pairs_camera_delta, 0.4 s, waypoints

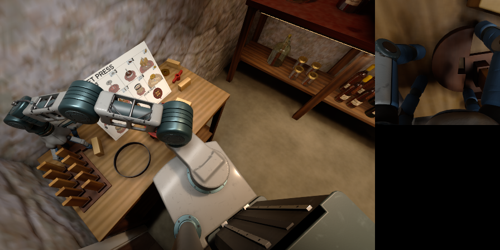R -557 99 754, 1 49 87, -8 87 -49, 98, tips 0 -37 157, 81 0 158, 0 80 158, -37 0 158. Base. Camera 738, 0 -47 -88

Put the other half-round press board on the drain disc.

position x=-17 y=-16 z=+12 grip=+1 thumb thumb_x=+0 thumb_y=+0 thumb_z=+0 index index_x=+0 index_y=+0 index_z=+0 middle middle_x=+0 middle_y=+0 middle_z=+0 ring ring_x=+0 ring_y=+0 ring_z=+0 | base forward=+0 left=+0 turn_left=+0.0
